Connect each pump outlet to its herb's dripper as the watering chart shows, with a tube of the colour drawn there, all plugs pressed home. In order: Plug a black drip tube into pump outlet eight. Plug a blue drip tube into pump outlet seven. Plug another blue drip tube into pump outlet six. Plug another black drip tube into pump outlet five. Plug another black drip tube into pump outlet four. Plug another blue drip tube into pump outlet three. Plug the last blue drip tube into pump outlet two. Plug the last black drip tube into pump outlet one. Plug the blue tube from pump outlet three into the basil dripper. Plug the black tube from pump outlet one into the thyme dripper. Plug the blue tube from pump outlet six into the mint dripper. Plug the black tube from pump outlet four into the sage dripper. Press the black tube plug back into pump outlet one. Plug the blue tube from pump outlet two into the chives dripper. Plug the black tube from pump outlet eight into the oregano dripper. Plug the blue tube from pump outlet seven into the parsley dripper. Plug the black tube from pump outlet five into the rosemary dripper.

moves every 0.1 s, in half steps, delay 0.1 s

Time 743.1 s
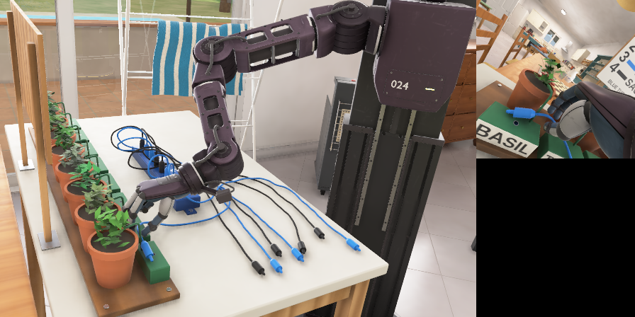C524 R466617427463590479415458470010t513528604i520551605m505550606r492534556l482533551e493554502

Rt502517493i498492497m500491496r500500498l501500498
Rt500507498i499497499m500496498r500500499l500500499
Rt502517493i498492497m499491496r500500498l500500498
Rt504528484i498486494m498486492r500500497l500500498
Rt505530482i498485493m499485491
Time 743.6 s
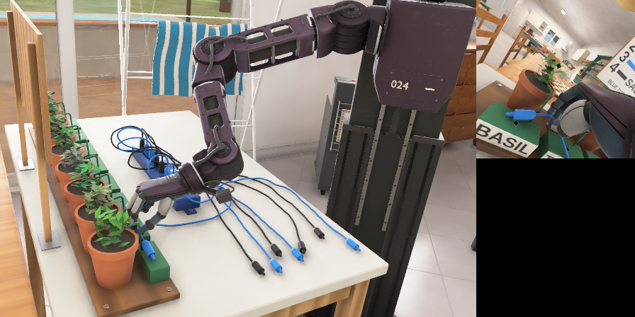C524 R466617427463590479415458470000t513534603i519547604m505546604r492534555l482533549e493554502

Rt504527484i498487494m499486492l501501498
Rt503523488i497490496m498487494r500500498l501501498
Rt503518492i496495498m500490496r500500498
Rt504515494i498497499m502492497r500500498l500500498
Rt503511496i499498499m503494498r500500498
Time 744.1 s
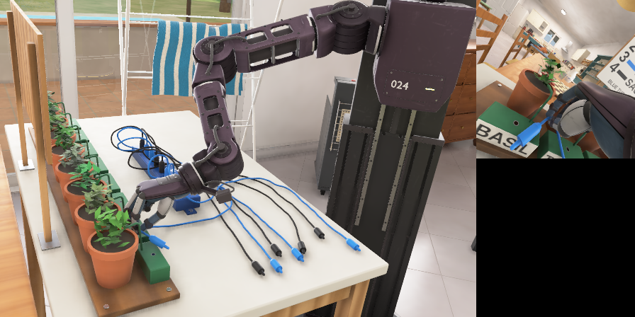C524 R466617427463590479415458470000t511536602i520543603m502545604r492534551l482534546e493554502

R506494502t502507498i500499500m500495498r500500498l500500498
R512488506500500498500t501504499i499499500m500496499r500501498
R522480510502498496500t501502499m500497499l500501499
R532476514504496492500t501501500i499500500
R544480516506492488500t501500500m500498499r500501501l500500501
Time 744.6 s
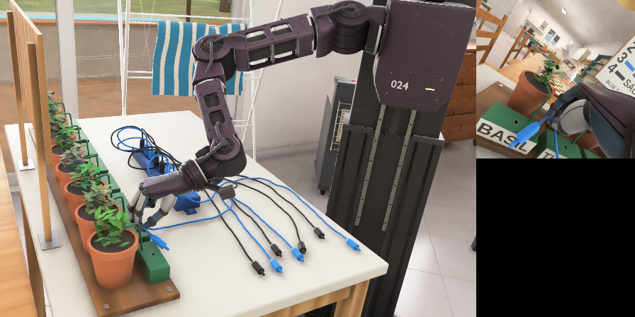C524 R468616428464591479414459470000t512536603i519545604m505545605r492534548l482534544e492553503

R556488516508490484500i500501500r500500502l500499502
R564498515510490482500t500499500r500500503l500499503
R566506511510488482500r500499503
R564518505510488482500i500499500m500499500r500500503l501500502
R560530498510488480500t500499501
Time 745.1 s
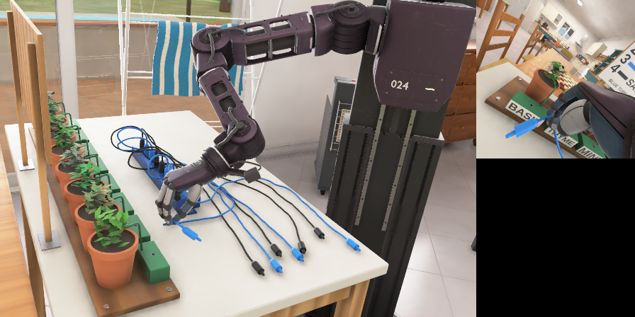C524 R482614431478596483413473460000t513535603i519547605m505545605r492534551l482533546e491551507

R556538494510488480500l500500502
R552544492510488482500r500500501
R540546492508490484500
R524546496506492488500e506510486
R510538498504496492500r500500501
